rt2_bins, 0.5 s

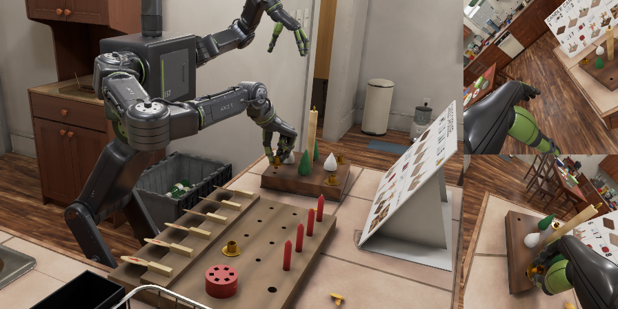R 455 -54 90, 1 1 -100, 54 84 1, 11, tips 15 33 124, 23 58 125, 6 60 125, -10 43 56, -22 42 51. L 340 340 321, 0 0 -100, -100 0 0, 96, tips 15 12 123, 21 -106 124, 4 -106 125, -13 -107 122, -28 -104 102. Base. Camera 813 -1186 563, -37 85 -37, 91 41 3

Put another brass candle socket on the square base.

0 124 128 123 126 129 128 255 128 128 128 128 128 128 128 128 128 128 128 128 128 128 128 128 128 128 128 128 128 0 128 128 128 128 128 128 128 128 128 128 128 128 128 128 128 128 128 128
